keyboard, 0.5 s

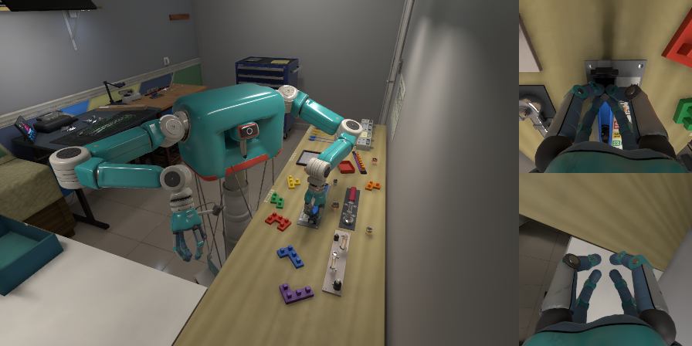R -190 578 530, 17 88 -43, -63 -24 -74, 22, tips 0 -18 123, 17 0 123, 0 17 123, -18 0 123. L 202 717 852, 0 100 0, -92 0 -39, 6, tips 0 9 122, 10 0 122, 0 -10 122, -9 0 122. Base. Camera 745, -1 52 85, 100 2 0

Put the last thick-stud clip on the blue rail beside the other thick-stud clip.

L> d4 f3 w11 x6
